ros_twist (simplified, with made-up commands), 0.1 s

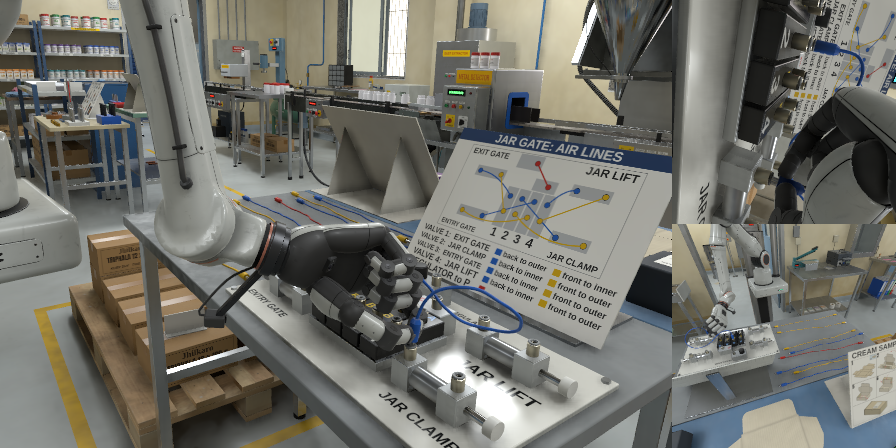R 451 -484 74, 25 -86 -44, 96 29 -1, 0, tips 21 52 154, 26 78 157, 9 64 89, -14 62 79, -32 59 72. Base. Camera -2 -849 390, 63 72 -29, 76 -65 2

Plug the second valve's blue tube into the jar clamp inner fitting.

twist: {linear: {x: 0.001, y: 0.000, z: -0.012}, angular: {x: 0.00, y: 0.00, z: 0.00}}
gripper: {position: 0.000}
thumb: {thumb_x: 0.000, thumb_y: 0.000, thumb_z: 0.000}
index: {index_x: 0.000, index_y: 0.000, index_z: 0.000}
middle: {middle_x: 0.000, middle_y: 0.000, middle_z: 0.000}
ring: {ring_x: 0.000, ring_y: 0.000, ring_z: 0.000}
little: {little_x: 0.000, little_y: 0.000, little_z: 0.000}
cmd_vel: {linear: {x: 0.000, y: 0.000}, angular: {z: 0.00}}
